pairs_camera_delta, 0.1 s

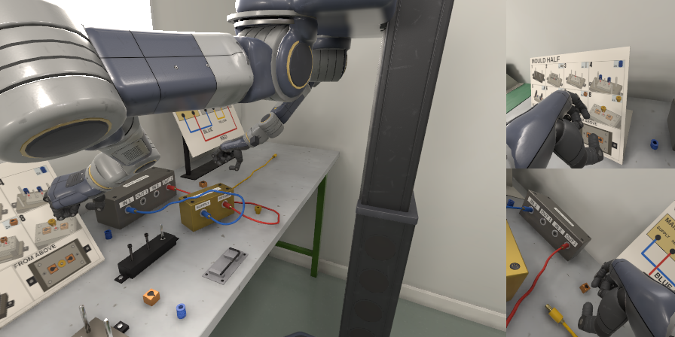R -104 0 1044, -28 87 42, -94 -34 8, 16, tips 17 25 107, 17 69 108, 6 44 74, -10 40 66, -22 39 60. L -379 90 615, -29 69 66, 94 10 31, 16, tips 18 -25 106, 17 -68 107, 6 -44 74, -10 -40 66, -21 -39 60. Base. Camera 1324, 0 -93 -36

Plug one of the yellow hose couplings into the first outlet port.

R: position x=+1 y=+25 z=+4 rotation rx=-5.0 ry=+7.0 rz=-2.7 grip=-1 thumb thumb_x=+0 thumb_y=+0 thumb_z=+0 index index_x=+0 index_y=+1 index_z=+0 middle middle_x=+0 middle_y=+0 middle_z=+0 ring ring_x=+0 ring_y=+0 ring_z=+0 little little_x=+0 little_y=+0 little_z=+0 | L: position x=+4 y=+0 z=-4 rotation rx=-1.0 ry=+5.7 rz=+4.8 grip=-1 thumb thumb_x=+0 thumb_y=+0 thumb_z=+0 index index_x=+0 index_y=+0 index_z=+0 middle middle_x=+0 middle_y=+0 middle_z=+0 ring ring_x=+0 ring_y=+0 ring_z=+0 little little_x=+0 little_y=+0 little_z=+0 | base forward=+0 left=+0 turn_left=+0.0
